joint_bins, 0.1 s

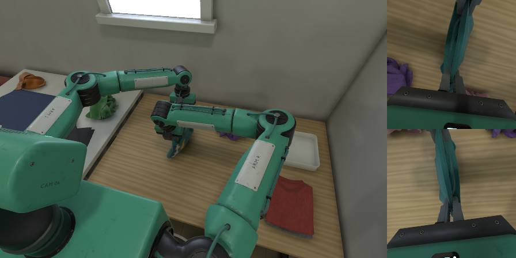R joints 88 19 -98 107 74 -83 87, 534 3 157, 21 -1 -98, 4 -100 2, 7. L joints 92 8 -104 62 109 -85 -127, 667 5 158, -21 -2 -98, -4 100 -1, 8. Torso joints 626. Base. Camera 50 -264 871, 60 22 -77, 28 -96 -5

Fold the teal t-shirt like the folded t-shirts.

130 127 129 127 131 125 125 13 129 131 131 131 129 129 131 12 128 128 128 128
